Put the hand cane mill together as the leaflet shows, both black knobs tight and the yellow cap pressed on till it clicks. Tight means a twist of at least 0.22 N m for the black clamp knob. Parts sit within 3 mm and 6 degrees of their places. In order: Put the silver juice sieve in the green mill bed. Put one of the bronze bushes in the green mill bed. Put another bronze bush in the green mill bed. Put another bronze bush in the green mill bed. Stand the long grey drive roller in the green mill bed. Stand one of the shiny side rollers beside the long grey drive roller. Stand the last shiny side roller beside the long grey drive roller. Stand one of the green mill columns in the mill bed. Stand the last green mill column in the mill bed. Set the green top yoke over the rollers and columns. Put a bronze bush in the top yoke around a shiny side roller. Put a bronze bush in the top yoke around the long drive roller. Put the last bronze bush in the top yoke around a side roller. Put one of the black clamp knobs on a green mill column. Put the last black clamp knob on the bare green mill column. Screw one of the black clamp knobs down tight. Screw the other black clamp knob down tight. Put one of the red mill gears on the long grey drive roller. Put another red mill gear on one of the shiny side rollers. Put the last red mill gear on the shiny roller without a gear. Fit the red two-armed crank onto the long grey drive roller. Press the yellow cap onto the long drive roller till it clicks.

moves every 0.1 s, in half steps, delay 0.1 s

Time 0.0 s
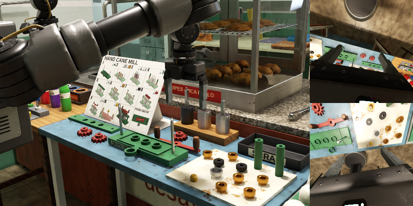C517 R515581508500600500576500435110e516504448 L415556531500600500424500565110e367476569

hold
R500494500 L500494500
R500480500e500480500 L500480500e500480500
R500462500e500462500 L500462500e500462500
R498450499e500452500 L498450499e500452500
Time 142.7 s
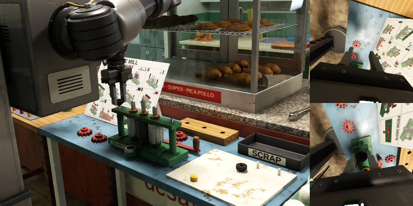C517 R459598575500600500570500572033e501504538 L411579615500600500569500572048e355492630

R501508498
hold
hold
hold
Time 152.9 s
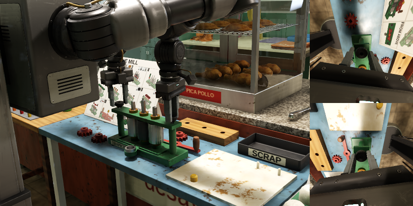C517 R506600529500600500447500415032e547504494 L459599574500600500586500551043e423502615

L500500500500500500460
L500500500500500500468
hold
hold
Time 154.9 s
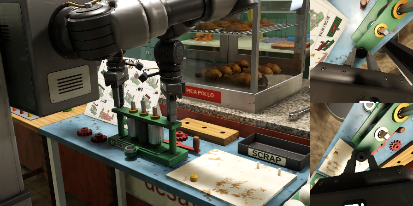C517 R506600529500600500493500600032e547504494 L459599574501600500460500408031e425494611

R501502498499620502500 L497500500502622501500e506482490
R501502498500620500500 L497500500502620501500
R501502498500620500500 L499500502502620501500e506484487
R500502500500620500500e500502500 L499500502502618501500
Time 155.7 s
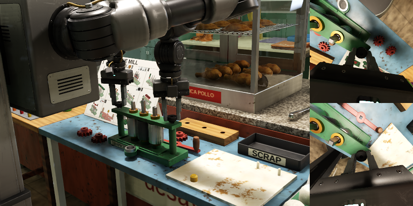C517 R506600529500600500600500498031e548506494 L459600574500600500412500548031e426489608

R501500498500516500500
L500500500500502500500
hold
hold
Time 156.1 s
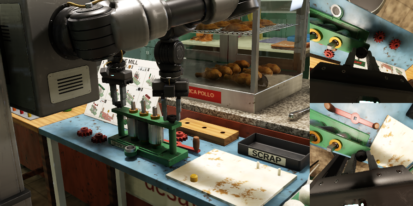C517 R506600529500600500599500485031e548506493 L459600574500600500419500559031e427487606

R500500500500500500514 L500500500500500500515
R500500500500500500512 L500500500500500500512
hold
R500500500
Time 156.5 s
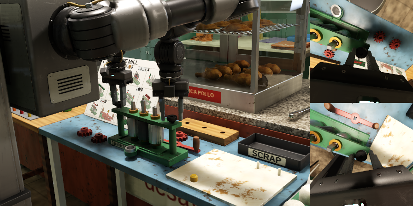C517 R506600529500600500599500484045e548506494 L459600574500600500419500559037e427487606

hold
hold
R500500500500496500500 L500500500500496500500
R500500500500484500500 L500502500500484500500
R500500500500466500500 L500502500500466500500
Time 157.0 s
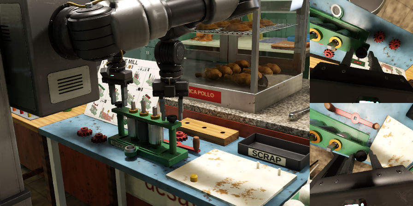C517 R506600529500600500599500487043e548506493 L459600574500600500418500557043e427487606

R500500500500432500500e500494500 L500502500500432500500
R500500500500402500500 L500500500500402500500
R500500500500386500500 L499500502500386500500
R498500499500384500500e499494502 L500500500500384500500
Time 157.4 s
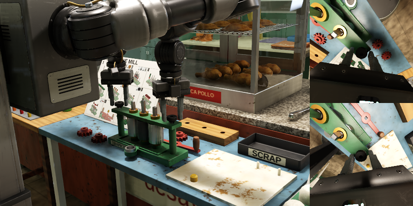C517 R506600529500600500593500537043e548506493 L459600574500600500400500510043e427489607

R498500499500384500500 L500500500500382500500
R500500500500384500500 L498500499500384500500
R500500500500384500500e497494503 L497500500500384500500e496510505
R500500500500384500500 L498500499500386500500
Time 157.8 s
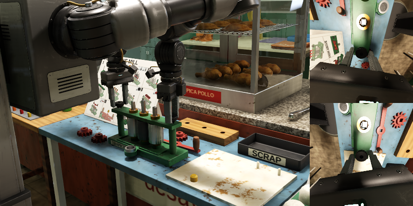C517 R506600529500600500536500593043e548505494 L459600575500600500425500434043e426493610

R498500499500384500500 L500500500500384500500
R500500500500384500500 L500500500500384500500
R500500500500384500500e499492502 L500500500502384501500
R500500500500382500500 L500500500502382501500
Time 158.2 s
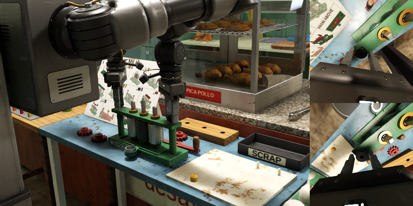C517 R506600529500600500458500591043e547504494 L459600575500600500496500400043e425495612

R500498500502384501500 L500500500500384500500e497506503
R500498500502384501500 L500500500501384498500
R500500500501384498500e499492502 L500500500501384498500
R500500500501384498500 L498500499500384500500
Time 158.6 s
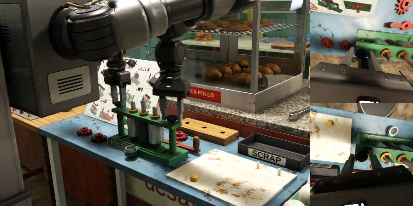C517 R506600529499600500405499531043e547503494 L459600575500600500570500429043e424497612

R500500500500384500500 L500500500500384500500
R499500502500384500500e500494500 L500500500500384500500
R500500500500384500500 L501500498500384500500
R498500499500384500500 L498500499500384500500e499508502
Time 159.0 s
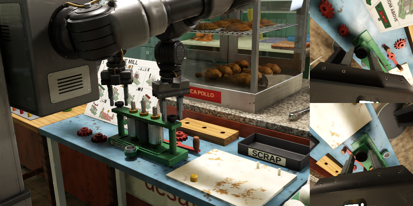C517 R506600529500600500412500452043e547502494 L459600575500600500600500503043e424500614

R498500499500386500500 L498500499500384500500
R500498500500384500500e496490502 L497500500500384500500
R500498500500384500500 L500500500500386500500
R500500500500384500500 L500500500500386500500
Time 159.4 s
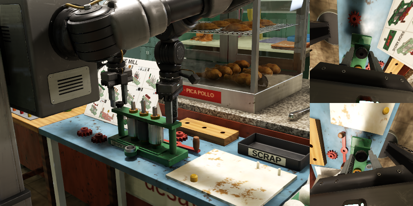C517 R506600529500600500475500403043e546501495 L459600575500600500567500575043e423503615

R500500500500384500500 L500500500500384500500
R500500500500392500500e497494503 L500500500500392500500e499508504
R500500500500428500500 L500500500500428500500
L500500500500470500500
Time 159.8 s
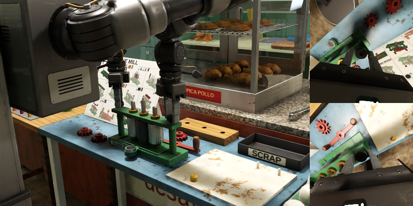C517 R506600529500600500549500413043e546500495 L459600575500600500497500600043e423506616

hold
R500500500500500500460 L500500500500500500460
R500500500500500500460 L500500500500502500460
R500500500500500500460 L500498500500502500460
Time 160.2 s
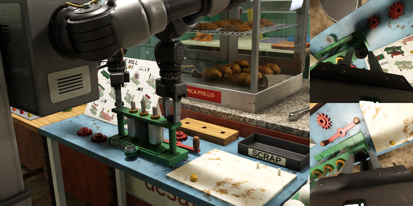C517 R506600529500600500554500416043e546500495 L459600575500600500491500600042e423506616

L500498500500500500464
L500498500
hold
R498500499500500500464
